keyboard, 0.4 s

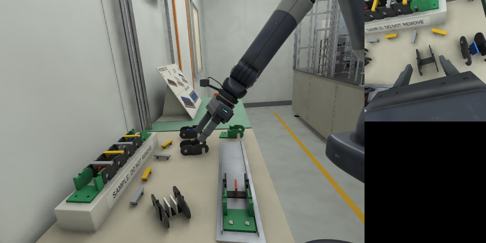R 32 238 620, -66 75 -3, -5 0 100, 73. Base. Camera 1179, -3 30 95, 99 11 0

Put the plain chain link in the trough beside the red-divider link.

> a10 f28 w1
